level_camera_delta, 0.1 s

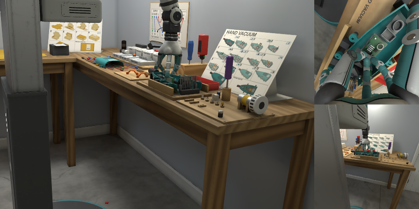R 64 261 1432, -1 100 -2, 98 1 21, 9, tips 0 -12 147, 112 -37 129, 11 14 146, -5 7 147, -111 -37 130. Base. Camera 1179, 1 27 96, 100 -4 0

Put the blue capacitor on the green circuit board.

R500500500500500500499t500500500i500500500m500500500r500500500l500501501
